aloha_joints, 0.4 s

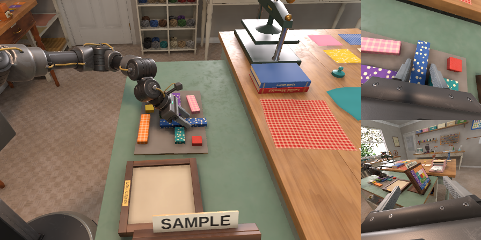R joints -3 51 52 135 -64 15 -100, 429 -382 292, 76 65 -7, 65 -75 12, 110. L joints 48 59 -46 104 -62 -48 -61, 617 453 35, 67 16 -72, 23 -97 0, 49. Torso joints 671. Base. Camera 708 -221 681, -13 71 -69, 98 17 0
[0.840, 1.028, -0.801, 1.808, -1.077, -0.831, -1.068, 0.44, -0.049, 0.886, 0.911, 2.359, -1.113, 0.260, -1.747, 1.00, 0.671, 0.000, 0.000, 0.000]

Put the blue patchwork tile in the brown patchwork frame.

[0.841, 1.028, -0.801, 1.807, -1.078, -0.830, -1.068, 0.08, -0.049, 0.886, 0.911, 2.359, -1.113, 0.259, -1.747, 1.00, 0.671, 0.000, 0.000, 0.000]
